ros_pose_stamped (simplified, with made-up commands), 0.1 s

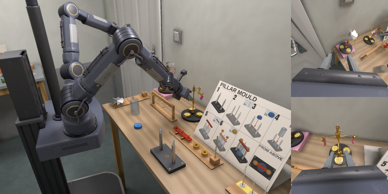R 635 -114 144, 67 30 -68, 41 -91 0, 32. L 508 396 308, 68 -32 -66, -43 -90 0, 50. Camera 123 -1080 699, 24 86 -45, 95 -30 -6
right_pose: {position: {x: 0.6353, y: -0.1137, z: 0.1436}, orientation: {x: -0.896, y: -0.195, z: -0.390, w: 0.083}}
right_gripper: {position: 0.0322}
left_pose: {position: {x: 0.5081, y: 0.3955, z: 0.3081}, orientation: {x: 0.889, y: -0.200, z: 0.402, w: 0.090}}
left_gripper: {position: 0.0500}

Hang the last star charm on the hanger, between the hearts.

right_pose: {position: {x: 0.6377, y: -0.1162, z: 0.1429}, orientation: {x: -0.889, y: -0.226, z: -0.386, w: 0.096}}
right_gripper: {position: 0.0293}
left_pose: {position: {x: 0.5082, y: 0.3956, z: 0.3081}, orientation: {x: 0.889, y: -0.200, z: 0.402, w: 0.089}}
